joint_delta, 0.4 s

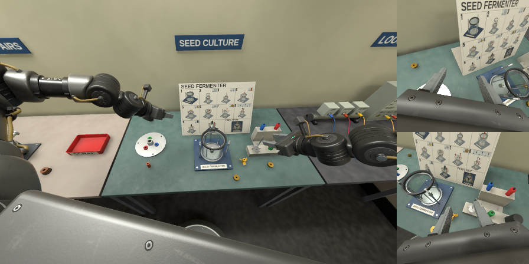R joints 101 57 -121 129 -24 -30 -84, 529 -225 223, 60 42 -68, 67 -72 14, 50. L joints 104 56 -116 123 -39 -31 -55, 577 279 245, 66 -23 -71, -33 -94 0, 75. Torso joints 793. Base. Camera 126 15 685, 63 13 -76, 20 -98 0

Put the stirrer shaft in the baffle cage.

R444479494451568420600500 L501500500500499501500500 B500500500
